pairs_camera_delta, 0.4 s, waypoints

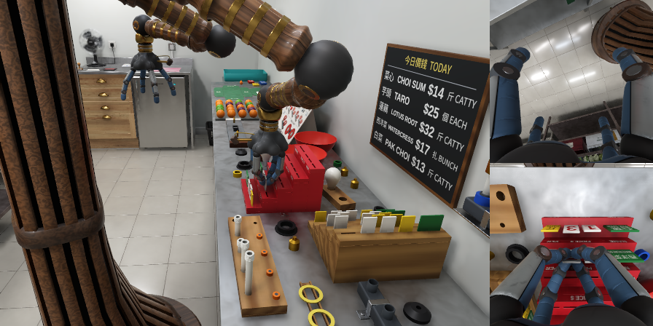R 70 56 1168, -3 92 40, 63 -29 72, 6, tips 0 -13 178, 13 -1 178, -1 13 178, -13 0 178. L -420 -302 1504, -2 92 39, 50 35 -79, 195, tips 0 110 179, 110 0 179, 0 -110 179, -110 0 179. Base. Camera 602, 2 -92 -39

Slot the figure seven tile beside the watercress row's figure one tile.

R: position x=+0 y=-1 z=-1 grip=+6 thumb thumb_x=+0 thumb_y=-4 thumb_z=-1 index index_x=+3 index_y=+0 index_z=-1 middle middle_x=+0 middle_y=+4 middle_z=+0 ring ring_x=-3 ring_y=+0 ring_z=+0 | L: position x=+0 y=+0 z=+0 rotation rx=+0.0 ry=+0.0 rz=-0.1 | base forward=+0 left=+0 turn_left=+0.0
